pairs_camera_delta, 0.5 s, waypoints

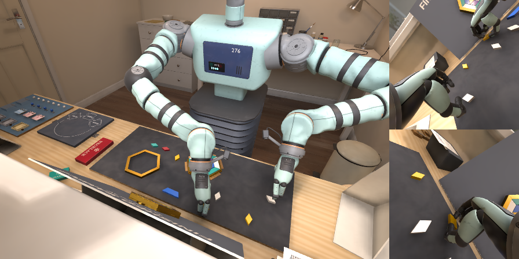R 25 228 586, -1 83 56, -4 56 -83, 5, tips 15 25 90, 15 50 92, 6 36 57. L 232 181 588, -3 83 56, 38 -51 77, 16, tips 14 -20 91, 14 -59 92, 5 -37 62. Base. Camera 543, 1 -81 -59

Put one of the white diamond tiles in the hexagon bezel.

R: position x=+11 y=-69 z=+43 rotation rx=+0.0 ry=-12.8 rz=-9.1 grip=-5 thumb thumb_x=+1 thumb_y=+5 thumb_z=-2 index index_x=+1 index_y=-5 index_z=-2 middle middle_x=+0 middle_y=+0 middle_z=-3 | L: position x=+0 y=+0 z=+0 grip=+1 thumb thumb_x=+0 thumb_y=+0 thumb_z=+0 index index_x=+0 index_y=+0 index_z=+0 middle middle_x=+0 middle_y=+0 middle_z=+0 | base forward=+0 left=+0 turn_left=+0.0
